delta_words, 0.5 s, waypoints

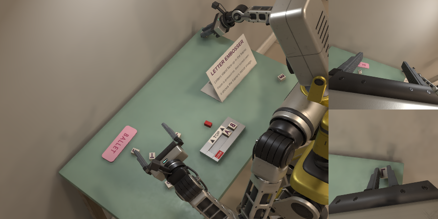R 52 1413 1470, -72 66 22, 29 0 96, 21. L -144 1145 734, -52 11 85, 75 -41 51, 110. Base. Camera 1445, -7 80 59, 100 9 0

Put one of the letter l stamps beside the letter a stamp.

R right 9 up 148 near 110 ccw 31 close 5 L right 0 B500500500
